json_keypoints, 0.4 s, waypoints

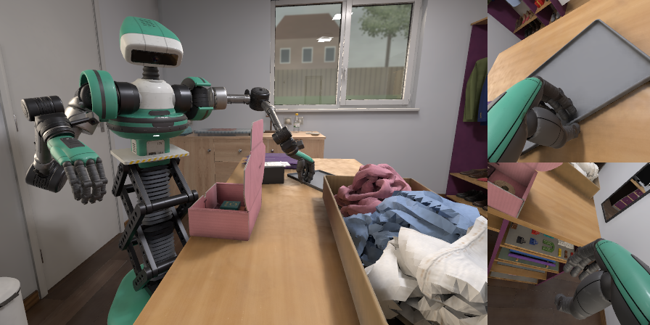R 459 -341 937, 3 -1 -100, 93 35 2, 36, tips 14 21 124, 21 72 125, 4 73 125, -12 73 122, -27 75 109. L 483 449 819, 1 1 -100, -32 -95 -1, 13, tips 15 -34 125, 21 -63 126, 4 -61 125, -12 -59 122, -28 -62 109. Base. Camera 1120 -455 1131, -73 65 -21, 66 75 -1
{"right": {"points": [456.2, -340.4, 1057.2, 433.3, -351.2, 936.6, 485.7, -331.3, 937.8], "thumb": [14.5, 21.2, 124.1], "index": [20.7, 72.0, 125.2], "middle": [4.4, 72.6, 125.2], "ring": [-12.4, 72.5, 121.9], "little": [-27.4, 75.1, 109.0]}, "left": {"points": [482.3, 447.2, 938.9, 478.0, 432.9, 818.7, 488.5, 464.4, 819.2], "thumb": [15.3, -33.9, 124.5], "index": [20.8, -63.0, 126.1], "middle": [4.1, -61.2, 125.1], "ring": [-12.3, -58.9, 122.2], "little": [-27.8, -62.1, 109.3]}, "base": [0.0, 0.0, 0.000]}

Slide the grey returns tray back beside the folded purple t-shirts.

{"right": {"points": [456.9, -340.0, 1057.1, 433.9, -350.8, 936.5, 486.4, -330.9, 937.7], "thumb": [14.5, 21.0, 124.0], "index": [20.7, 72.6, 125.3], "middle": [4.3, 73.1, 125.2], "ring": [-12.5, 73.1, 121.9], "little": [-27.5, 75.0, 109.0]}, "left": {"points": [482.3, 447.3, 934.4, 479.7, 438.0, 814.4, 486.3, 457.0, 814.4], "thumb": [15.3, -40.0, 124.5], "index": [20.8, -51.8, 125.3], "middle": [4.1, -53.2, 125.1], "ring": [-12.3, -51.1, 121.9], "little": [-27.8, -54.2, 109.3]}, "base": [0.1, 0.7, -0.001]}
